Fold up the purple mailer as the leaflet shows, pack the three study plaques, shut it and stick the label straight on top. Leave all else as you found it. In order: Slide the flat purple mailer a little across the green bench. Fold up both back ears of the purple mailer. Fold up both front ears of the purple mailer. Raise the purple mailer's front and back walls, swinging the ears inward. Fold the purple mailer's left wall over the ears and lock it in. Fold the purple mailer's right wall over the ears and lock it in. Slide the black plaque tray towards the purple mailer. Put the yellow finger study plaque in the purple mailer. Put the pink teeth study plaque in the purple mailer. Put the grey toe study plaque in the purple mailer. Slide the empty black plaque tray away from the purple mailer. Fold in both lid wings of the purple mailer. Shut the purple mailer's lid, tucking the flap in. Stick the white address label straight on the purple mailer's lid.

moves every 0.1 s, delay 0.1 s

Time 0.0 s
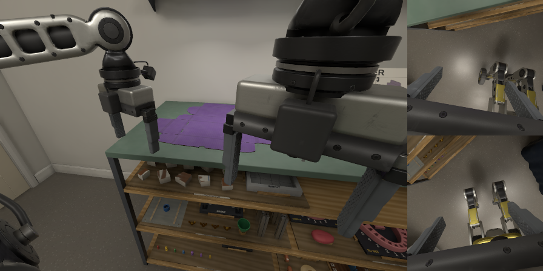C529 R522540285500600500584500445110e585497251 L462551334500600500584500445110e399508300 E533529

hold
R500499500 L500499500
R500495500e500495500 L500495500e500495500
R500489500e500488500 L500489500e500488500
R500483500e500482500 L500483500e500483500
R500479500e500480500 L500479500e500480500
R500475500e499478500 L500475500e501477499
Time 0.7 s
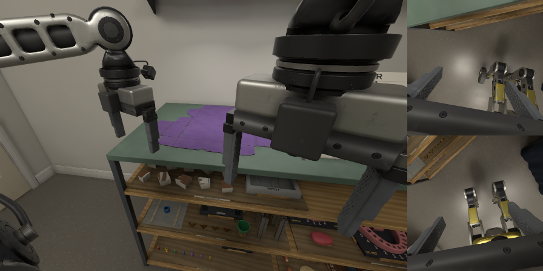C529 R522540285500600500584500445110e585496251 L462551334500600500584500445110e399508300 E533529

R500475500e499478500 L500475500e501476499
R500476500e500478500 L500476500e500477499
R500478500e500478500 L500478500e500478500
R500479500e500478500 L500479500e500479500
R500479500e500479500 L500479500e500479500
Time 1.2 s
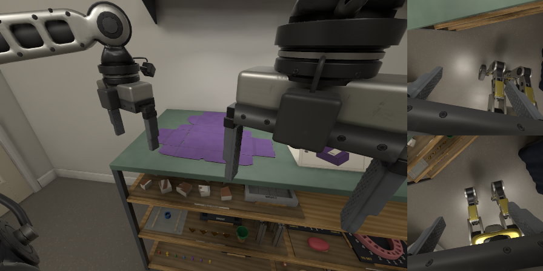C529 R522538285500600500584500445110e585496251 L462549334500600500584500445110e400507300 E533529

R500480500e500479500 L500480500e500480500
R500479500e500479500 L500479500e500479500
R500479500e500479500 L500479500e500479500
R500480500e500479500 L500480500e500479500
R500480500e500479500 L500480500e500480500
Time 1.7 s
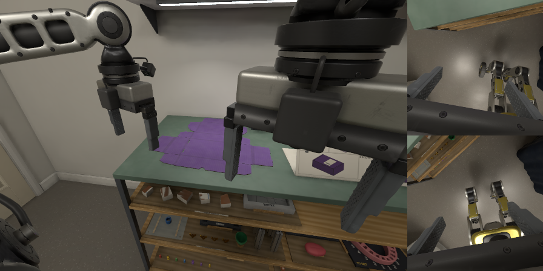C529 R522538284500600500584500445110e585496250 L462549334500600500584500445110e400507300 E533529

R500479500e500480500 L500479500e500480500
R500479500e500480500 L500479500e500480500
R500481500e500480500 L500481500e500480500
R500481500e500480500 L500481500e500480500
R500480500e500480500 L500480500e500480500
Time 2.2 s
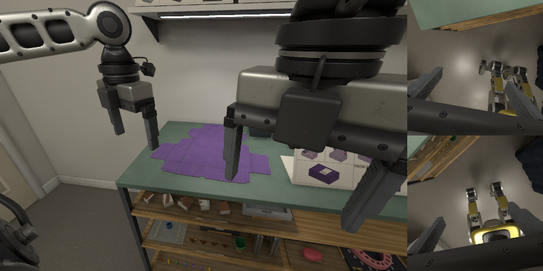C529 R522538284500600500584500445110e585496250 L462549334500600500584500445110e400507300 E533529

R500480500e500480500 L500479500e500480500
R500481500e500480501 L500481500e500480500
R500484500e501481501 L500485500e499482501
R500490500e501486501 L500490500e499487501
R500496500
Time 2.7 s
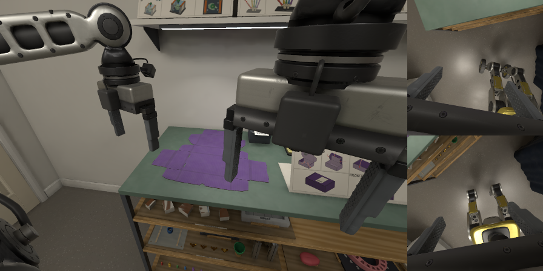C529 R522539284500600500584500445110e585496251 L462550334500600500584500445110e399508300 E533529

L500499500
hold
hold
hold
hold
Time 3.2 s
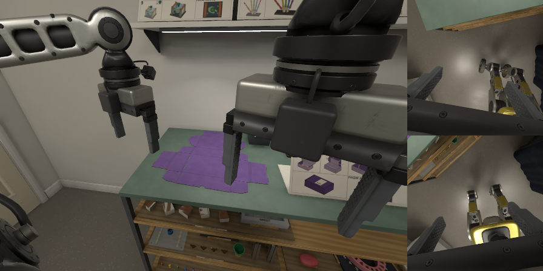C529 R522540284500600500584500445110e585497251 L462551334500600500584500445110e399508300 E533529

B500500507
B500500521
L499500500 B500500538
B500500553
B500500563
R499500500 L499500499 B500500569
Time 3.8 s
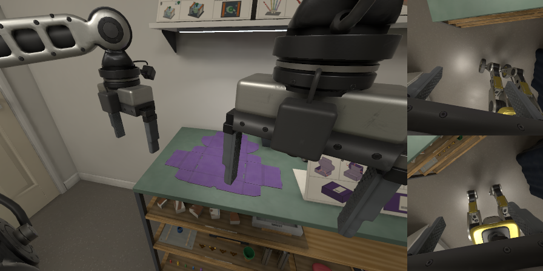C529 R522540284500600500584500445110e585497251 L462551334500600500584500445110e399508300 E533529

B500500570
B500500568
B500500561
B500500550
B500500536
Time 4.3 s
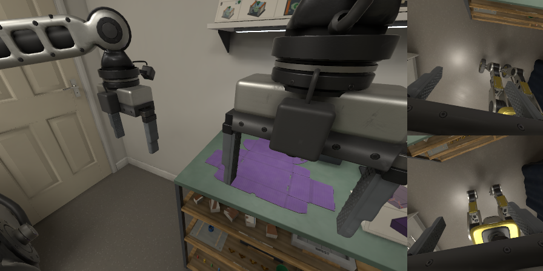C529 R522540284500600500584500445110e585497251 L462551334500600500584500445110e399509300 E533529

L501499501 B500500520
R501500500 B503500506
L502500500 B512500499
R502500501 B525500499
B539500500
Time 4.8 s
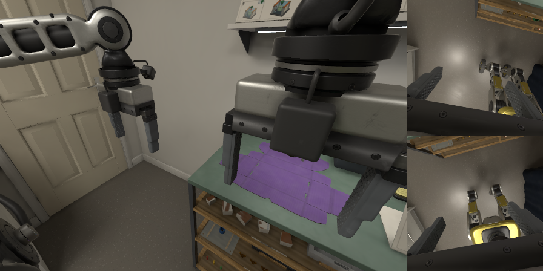C528 R522540285500600500584500445110e585497251 L462551334500600500584500445110e400508301 E533529

B549500500
B557500500
L500500501 B562500500
B564500500
B563500499
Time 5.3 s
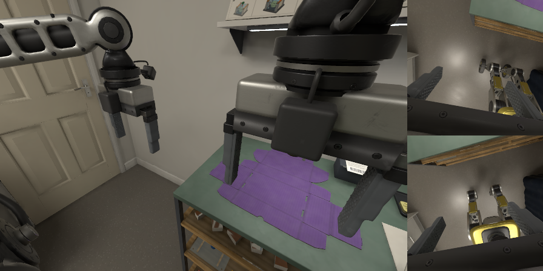C528 R522540285500600500584500445110e585497251 L462551334500600500584500445110e399508300 E533529

B558500499
B551500500
B542500500
B530500500
B516500500
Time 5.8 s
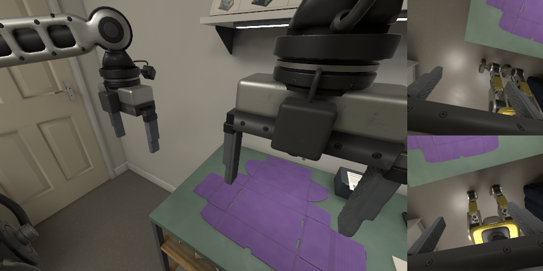C529 R522540285500600500584500445110e585497250 L462551334500600500584500445110e399508300 E533529

hold
hold
hold
hold
hold
